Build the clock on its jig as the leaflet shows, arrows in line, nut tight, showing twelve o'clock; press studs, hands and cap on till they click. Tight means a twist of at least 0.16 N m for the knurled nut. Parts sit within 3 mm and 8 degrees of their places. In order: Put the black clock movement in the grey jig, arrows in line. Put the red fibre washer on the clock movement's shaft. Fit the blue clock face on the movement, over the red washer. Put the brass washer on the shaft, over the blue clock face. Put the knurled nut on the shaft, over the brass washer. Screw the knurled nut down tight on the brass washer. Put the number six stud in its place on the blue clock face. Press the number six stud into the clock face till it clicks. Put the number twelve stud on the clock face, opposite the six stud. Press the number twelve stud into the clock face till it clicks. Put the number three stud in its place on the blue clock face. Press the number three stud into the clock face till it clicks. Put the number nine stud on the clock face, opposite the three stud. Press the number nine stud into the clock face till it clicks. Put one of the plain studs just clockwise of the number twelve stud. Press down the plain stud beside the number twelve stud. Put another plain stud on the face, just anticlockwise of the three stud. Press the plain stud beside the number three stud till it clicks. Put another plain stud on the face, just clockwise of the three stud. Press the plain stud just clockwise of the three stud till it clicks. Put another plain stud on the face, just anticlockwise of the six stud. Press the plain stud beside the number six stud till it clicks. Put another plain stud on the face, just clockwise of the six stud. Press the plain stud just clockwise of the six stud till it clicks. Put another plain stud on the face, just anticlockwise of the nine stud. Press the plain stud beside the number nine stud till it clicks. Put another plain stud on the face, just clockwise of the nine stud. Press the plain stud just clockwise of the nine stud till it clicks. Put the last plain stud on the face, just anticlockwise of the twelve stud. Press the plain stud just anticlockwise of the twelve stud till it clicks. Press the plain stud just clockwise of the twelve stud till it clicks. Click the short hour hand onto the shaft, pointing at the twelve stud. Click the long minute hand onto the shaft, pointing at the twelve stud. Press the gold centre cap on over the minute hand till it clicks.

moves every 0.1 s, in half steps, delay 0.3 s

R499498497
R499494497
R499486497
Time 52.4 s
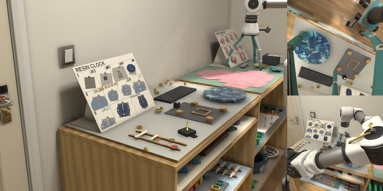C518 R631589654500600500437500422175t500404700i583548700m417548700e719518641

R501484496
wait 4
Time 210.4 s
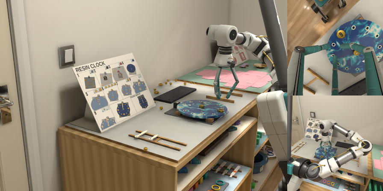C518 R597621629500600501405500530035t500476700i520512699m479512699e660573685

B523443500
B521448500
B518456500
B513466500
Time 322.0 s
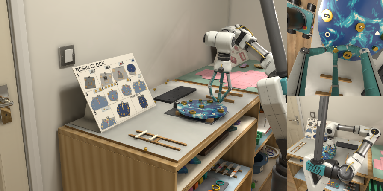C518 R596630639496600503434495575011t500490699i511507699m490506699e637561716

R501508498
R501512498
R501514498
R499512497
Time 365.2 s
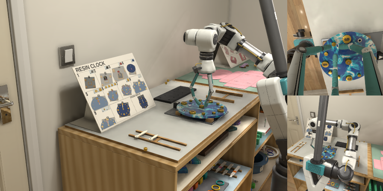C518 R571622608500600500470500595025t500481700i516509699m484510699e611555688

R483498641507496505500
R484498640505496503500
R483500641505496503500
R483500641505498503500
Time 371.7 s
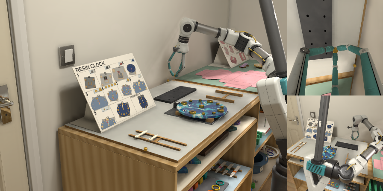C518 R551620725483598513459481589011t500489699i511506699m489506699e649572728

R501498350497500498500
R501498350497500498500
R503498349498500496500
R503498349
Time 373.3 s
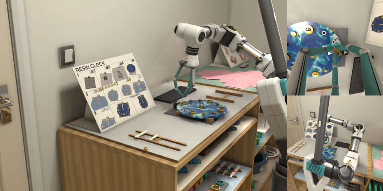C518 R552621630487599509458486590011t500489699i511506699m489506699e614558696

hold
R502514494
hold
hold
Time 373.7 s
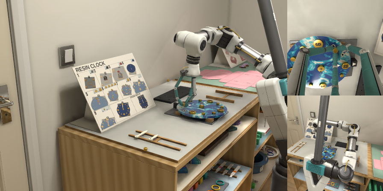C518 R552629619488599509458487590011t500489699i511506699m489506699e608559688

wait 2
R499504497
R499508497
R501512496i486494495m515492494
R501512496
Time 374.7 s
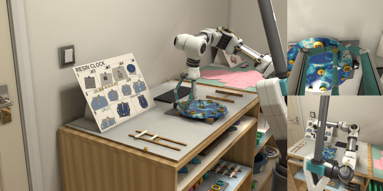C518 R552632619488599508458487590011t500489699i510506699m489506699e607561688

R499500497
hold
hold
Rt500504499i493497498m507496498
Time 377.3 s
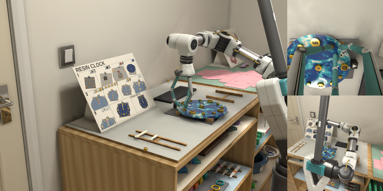C518 R550630622498600501457498590024t500481699i516509699m484509699e606566691

hold
R499510502t500498502
R499494502
R502472494t500497503
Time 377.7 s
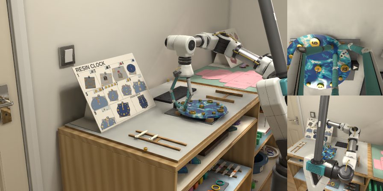C518 R550632622500600499457501590023t500483698i516509699m484509699e606568692

R510450478
R514440469
R512456472t500501499
hold
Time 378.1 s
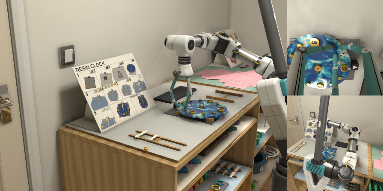C518 R550631623501600499457501590025t500481700i516509699m484509699e606568692

hold
hold
hold
R500498510502508501500
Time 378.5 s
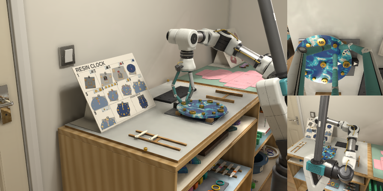C518 R552624619500600500457500590025t500481700i516509699m484509699e606563688

R500500524502518501500
R499500543501530503500e521496529
R499500558501540503500e528494537
R499500565502544504500
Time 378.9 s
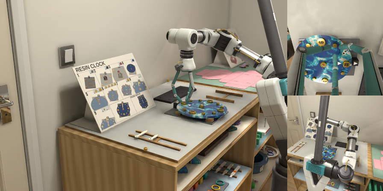C518 R552624620500600500459500591025t500481700i516509699m484509699e606563689

R500502570502548504500
R498502574502548504500
R498500574501550503500
R497498571501550503500
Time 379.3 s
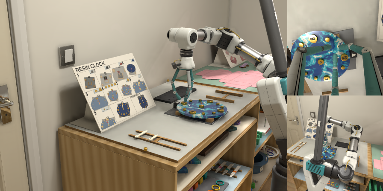C518 R551624629498600501479499598025t500481700i516509699m484509699e610562694

R497500571502550504500
R497502571502550504500
R497500571501548506500
R499500572501548506500
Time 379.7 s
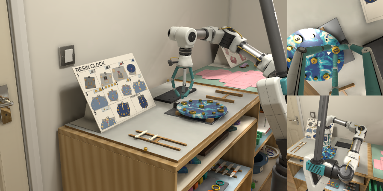C518 R551624642497600502507498600025t500481700i516509699m484509699e616562701

R499500572501548506500e534498531
R499500572501550506500e536498529
R497500571499550504500e532498527
R497500571499550504500
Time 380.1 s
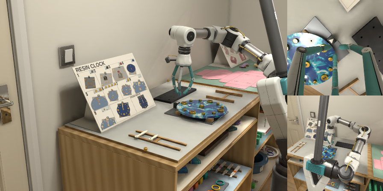C518 R550625654495600503534498594025t500481700i516509699m484509699e622562706

R497500571499548504500
R497498571500548507500
R497500571500548507500
R498500574498550506500
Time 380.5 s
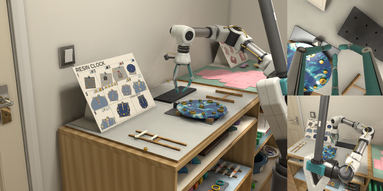C518 R550625666494600505559500581025t500481700i516509699m484509699e628561711

R499500572498550506500
R498500574498550506500
R497500571498548506500
R497500571498548506500
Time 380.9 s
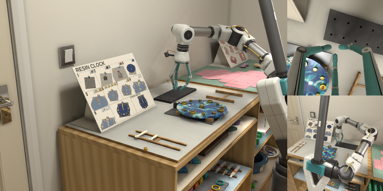C518 R549625678492599506579503562025t500481700i516509699m484509699e633561715

R497500571498548506500
R499500572498550506500e523502516
R499500572497550508500
R497500571497550508500
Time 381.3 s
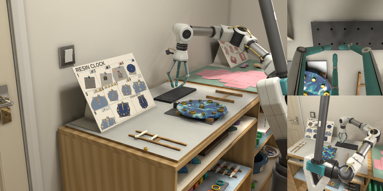C518 R548626690490599507592507538025t500481700i516509699m484509699e638562718

R499500572497548508500
R497502571497548508500
R497500571497548508500
R499500572497548508500
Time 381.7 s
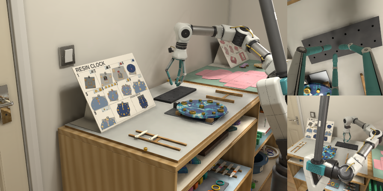C518 R548626703488599508599511511025t500481700i516509699m484509699e642563720

R497500571497548508500
R497500571497548508500
R499498572497550508500
R499498572496550509500
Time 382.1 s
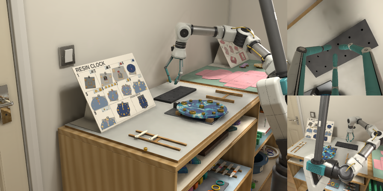C518 R547627715487599509598515484025t500481700i516509699m484509699e645564722

R499500572496548509500
R497500571496548509500
R497500571494548508500e498508503
R497500571494548508500
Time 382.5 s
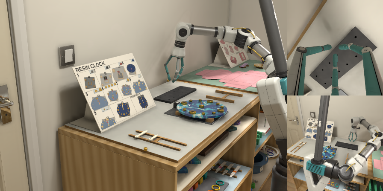C518 R547627727485598511588518457025t500481700i516509699m484509699e646565724

R499500572494548508500
R499498572495548511500
R499500572495548511500
R499500572495548511500
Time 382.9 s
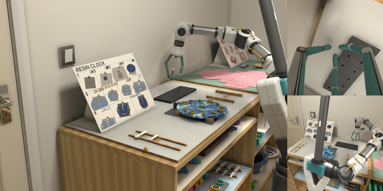C518 R546627739484598511573520434025t500481700i516509699m484509699e647566724

R497500571493548510500
R497498571493548510500
R497498571493548510500
R499500572493548510500
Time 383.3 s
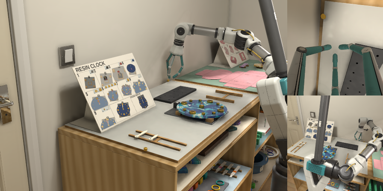C518 R546628752481597513551521417025t500481700i516509699m484509699e647568725

R499502572493548510500
R497506571493548510500
R498510569495546511500
R499524558496540509500
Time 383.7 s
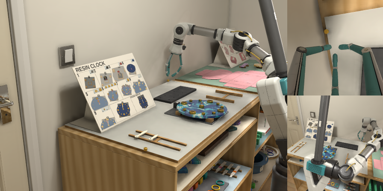C518 R545628764480597513526518405025t500481700i516509699m484509699e645571725

R500534546497532508500
R499530526
R501518513499510502500
hold
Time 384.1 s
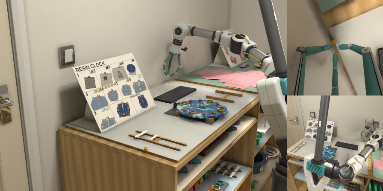C518 R544631775478596515501515401025t500481700i516509699m484509699e641574725

R502498497
hold
hold
hold
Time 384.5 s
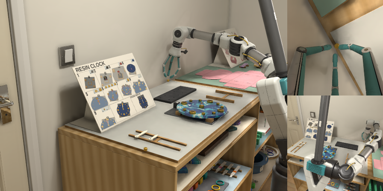C518 R544634778478596515494514401025t500481700i516509699m484509699e640577725

hold
R502496497
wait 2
R502510497
R502526497502500501500
R502534497
R502534497
R502520497
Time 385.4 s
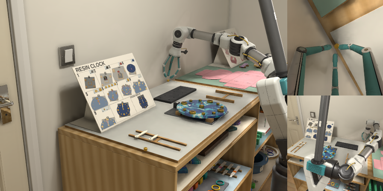C518 R544635778478596515494514401025t500481700i516509699m484509699e640577725

hold
hold
hold
Rt500503500i498499500m502499500
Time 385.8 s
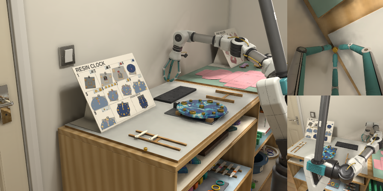C518 R545640778477596516494515401025t500481700i516509699m484509699e642579727

Rt500506500i496498500m504498500
hold
Rt500506500i496498500m504498500
Rt500506500i496498500m504497500
Rt500501500i496498500m500499500
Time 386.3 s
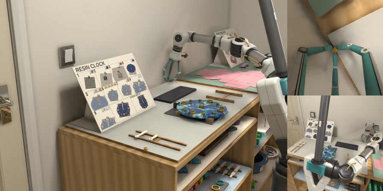C518 R545640778477596516494515401018t500485700i513508699m487508699e642579727

Rt500503499i498498499m503498499
Rt500507497i494496497m508495496
Rt500510496i491494496m512493495
Rm511493496
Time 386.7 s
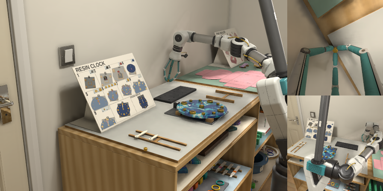C518 R545640778477596516494515401014t500488700i511507700m488507700e642579727

R501494496m510493496
R505478493t500507498
R512456489
R529428476
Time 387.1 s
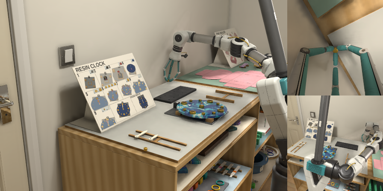C518 R545640778477596516494515401011t500490699i511506699m489508699e642579727

R546408459
R550406428498500499500e559446502
R547416401e560444500
R530442375498500496500
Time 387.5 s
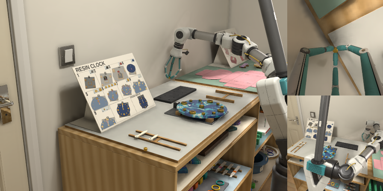C518 R547634776477596516494515401011t500489699i511506699m489507699e644576727

R517464359t500509497i489495496m511492496
R504482350498500496500t500510497i487494495m512491495
R499490346497500498500t500511496i486493494m513490494
R497494347495500497500
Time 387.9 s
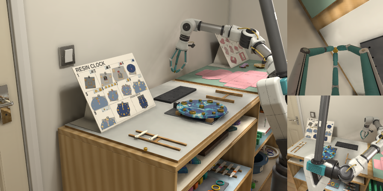C518 R554621761478596516494515401011t500489699i511506699m489507699e655567727

R497498347m514491494
R494498347
R495496346498498496500e473472476
R495496346
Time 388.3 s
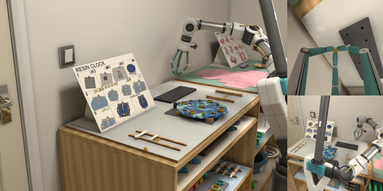C518 R554620737479597515494514401011t500490699i510507699m489507699e658562726

R496498347498500496500
R495498348497500498500
R495498348497500498500
R494498347497500498500
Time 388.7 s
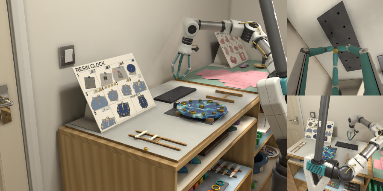C518 R553620712481597514494514401011t500490699i510507699m489507699e654557722

R495498346497500498500e445470452
R495498346497500498500
R495498348497500498500
R495498348497500498500
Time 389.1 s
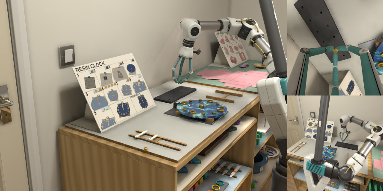C518 R552620688482597513494512401011t500490699i510507699m489507699e647552716

R495498348
R495498348497498498500
R495502348
R495514363498500496500
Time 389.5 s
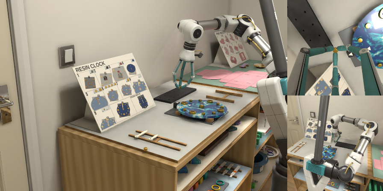C518 R551620663483598512494511401011t500490699i510507699m489507699e637546706

R497530381
R498546416498500499500e456506458
R499556448
R500544476
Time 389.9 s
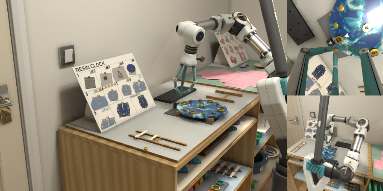C518 R550621640485598511495511401011t500490699i510507699m489507699e627543694

hold
hold
hold
hold
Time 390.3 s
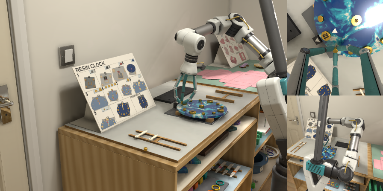C518 R550629631485598511495510401011t500490699i510507699m489507699e621544688

hold
hold
R499500497
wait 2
R500504500
R500510500
R500514500
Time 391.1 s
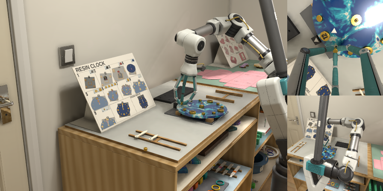C518 R550630631485598510495510401011t500490699i510507699m489507699e620544688

R501514498
R501512498
R501510498t500510497i487492495m515492494
hold
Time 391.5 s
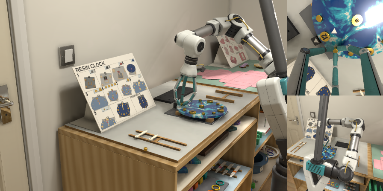C518 R550631632485598510495510401011t500490699i510507699m489507699e620545689

hold
R499506497
hold
hold
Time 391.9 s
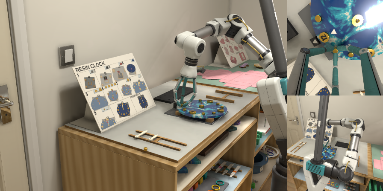C518 R550632632485598510495510401011t500490699i510506699m489507699e620545689

R501502498
R501500498
R498500499
hold
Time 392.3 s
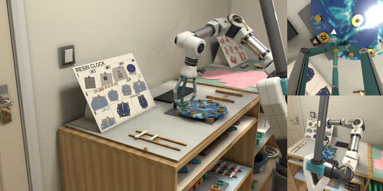C518 R550632631485598510495510401011t500490699i510506699m489507699e620545689

hold
R498502496
R501502496
R503502495
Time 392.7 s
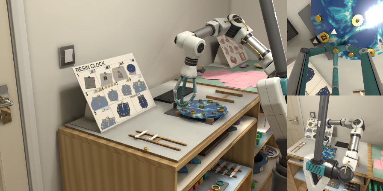C518 R550632632485598510495510401011t500490699i510506699m489507699e620545689

hold
R504502498m513491495
R502502501
hold
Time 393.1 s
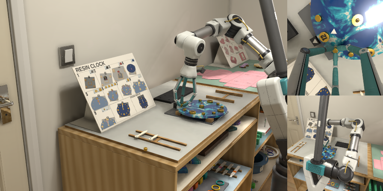C518 R550632631485598510495510401011t500490699i510506699m490507699e620545689

R497500501
hold
R497500498t500507498i491495497m510493497
R499502497m510493496
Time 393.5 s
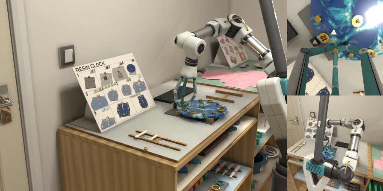C518 R550633632485598510495510401011t500490699i510506699m489507699e620545689

Ri490495496m511493496
Rt499509497i488494495m512492495
Rt500508498i490495496m511493496
Rt500507498m510493496
